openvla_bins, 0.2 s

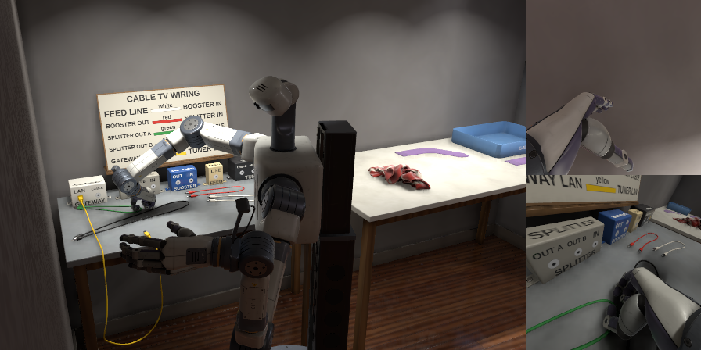R -496 136 2015, -25 77 59, 74 -24 63, 8, tips 18 30 106, 18 63 107, 7 44 75, -10 40 66, -21 39 59. L -228 117 992, -79 -23 57, 61 -19 77, 96, tips 15 12 123, 21 -106 124, 4 -106 125, -13 -107 122, -28 -104 102. Base. Camera 849, 0 -93 -36

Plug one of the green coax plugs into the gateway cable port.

129 133 130 128 128 128 20 128 128 128 128 128 128 128 128 128 128 128 128 128 128 128 128 128 128 128 128 128 255 128 128 128 128 128 128 128 128 128 128 128 128 128 128 128 128 128 128
